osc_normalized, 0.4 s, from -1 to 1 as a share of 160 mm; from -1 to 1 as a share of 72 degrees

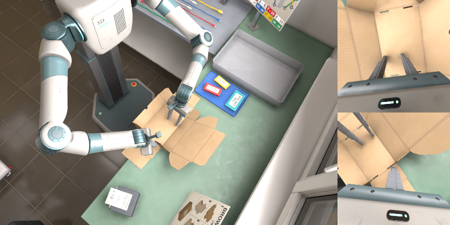R 587 -206 885, 10 31 -94, 76 -64 -13, 0. L 553 -13 837, 2 -27 -96, -100 -5 0, 52. Base. Camera 851 -450 2123, -25 32 -91, 74 67 4

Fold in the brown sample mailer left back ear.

[-0.329, 0.167, 0.118, -0.025, 0.060, 0.063, 1.00, -0.001, 0.285, 0.211, -0.050, -0.009, 0.010, 1.00, 0.000, 0.000, -0.001]
